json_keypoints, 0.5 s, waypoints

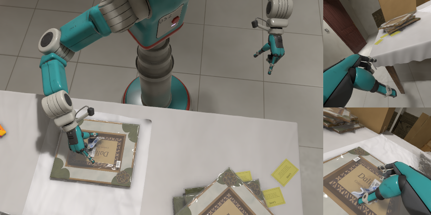R 252 -402 34, 33 38 -87, 76 -65 1, 47, tips 10 -8 81, 10 69 82, 4 29 49, -6 27 43, -14 26 39. L 360 150 66, 3 -49 -87, -95 26 -17, 46, tips 10 7 81, 10 -69 82, 4 -29 50, -7 -26 44, -14 -25 40. Camera 548 -388 849, -31 24 -92, 62 79 0
{"right": {"points": [212.5, -447.0, 138.2, 226.9, -380.1, 34.1, 278.1, -423.8, 34.8], "thumb": [10.3, -8.2, 81.1], "index": [10.3, 69.3, 81.8], "middle": [4.2, 28.7, 49.1], "ring": [-6.2, 26.5, 43.2], "little": [-14.4, 26.2, 39.0]}, "left": {"points": [356.7, 209.3, 170.5, 328.3, 158.4, 60.5, 391.3, 141.4, 72.1], "thumb": [10.0, 7.2, 81.3], "index": [10.0, -69.3, 81.8], "middle": [3.7, -28.7, 49.6], "ring": [-6.8, -26.3, 43.7], "little": [-14.0, -25.3, 39.7]}}

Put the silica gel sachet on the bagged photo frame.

{"right": {"points": [186.4, -469.5, 186.8, 200.7, -402.6, 82.6, 252.0, -446.4, 83.3], "thumb": [10.2, -8.2, 81.5], "index": [10.3, 69.5, 82.0], "middle": [4.3, 28.4, 49.4], "ring": [-6.2, 26.5, 43.3], "little": [-14.3, 26.2, 39.1]}, "left": {"points": [356.7, 209.4, 170.4, 328.3, 158.3, 60.5, 391.4, 141.3, 72.1], "thumb": [9.9, 7.5, 81.7], "index": [10.0, -69.9, 81.6], "middle": [3.7, -28.4, 50.0], "ring": [-6.9, -26.4, 43.5], "little": [-13.7, -25.3, 39.7]}}
